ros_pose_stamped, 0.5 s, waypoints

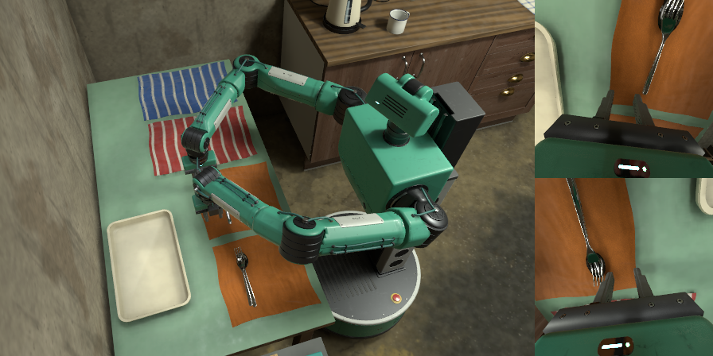R 625 -236 856, -1 3 -100, 100 -2 -1, 37. L 625 -71 865, -1 -4 -100, -100 2 1, 36. Base. Camera 721 729 2139, -20 -56 -80, -95 31 2
right_pose: {position: {x: 0.6252, y: -0.2363, z: 0.8562}, orientation: {x: -0.716, y: -0.698, z: -0.007, w: 0.013}}
right_gripper: {position: 0.0371}
left_pose: {position: {x: 0.6248, y: -0.0710, z: 0.8645}, orientation: {x: 0.700, y: -0.713, z: 0.010, w: 0.018}}
left_gripper: {position: 0.0360}
base: {forward: 0.0000, left: 0.0000, turn_left: 0.000}

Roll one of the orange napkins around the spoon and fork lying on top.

right_pose: {position: {x: 0.6217, y: -0.2350, z: 0.8177}, orientation: {x: -0.716, y: -0.698, z: -0.007, w: 0.009}}
left_pose: {position: {x: 0.6236, y: -0.0910, z: 0.8189}, orientation: {x: 0.700, y: -0.713, z: 0.012, w: 0.018}}
base: {forward: -0.0001, left: 0.0001, turn_left: 0.000}
